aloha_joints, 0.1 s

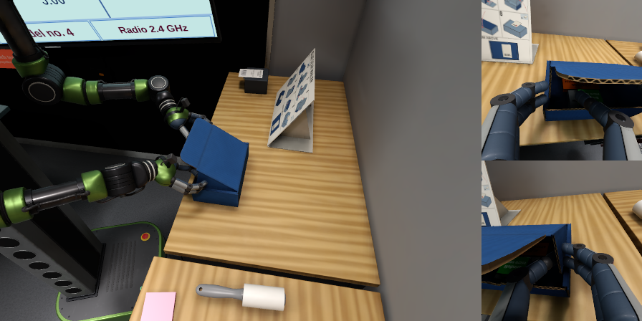R joints -21 -21 100 53 -14 54, 507 -107 95, 88 -17 -45, -20 -98 -3, 0, tips 0 -8 144, 12 6 145, -12 7 145. L joints 4 -9 93 71 -73 20, 542 88 112, 79 -41 -47, -44 -90 3, 40, tips 0 29 145, 12 -28 146, -12 -29 147. Torso joints 780. Base. Camera 533 -634 750, 12 67 -73, 98 -18 0
[0.066, -0.152, 1.625, 1.241, -1.278, 0.350, 0.32, 0.000, 0.029, 0.145, 0.012, -0.028, 0.146, -0.012, -0.029, 0.147, -0.360, -0.361, 1.738, 0.916, -0.239, 0.938, 0.00, 0.000, -0.008, 0.144, 0.012, 0.006, 0.145, -0.012, 0.007, 0.145, 0.780, 0.000, 0.000, 0.000]

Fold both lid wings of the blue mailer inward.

[0.171, -0.212, 1.864, 1.171, -1.516, 0.583, 0.31, 0.000, 0.029, 0.145, 0.012, -0.028, 0.146, -0.012, -0.029, 0.147, -0.359, -0.358, 1.734, 0.918, -0.245, 0.938, 0.00, 0.000, 0.005, 0.137, 0.012, -0.008, 0.139, -0.012, -0.001, 0.142, 0.780, 0.000, 0.000, 0.000]
